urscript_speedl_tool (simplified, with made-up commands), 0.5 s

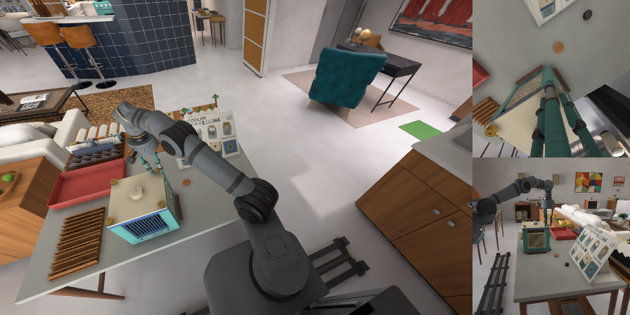R -371 632 501, -1 100 -1, 86 1 51, 36. Base. Camera 874, 0 74 67, 100 0 0

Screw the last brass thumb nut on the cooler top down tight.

speedl(in_tool([0.000, 0.000, 0.000, -0.01, -0.01, -2.08]), a=5)
rq_move(183)
set_base([0.000, 0.000, 0.000])
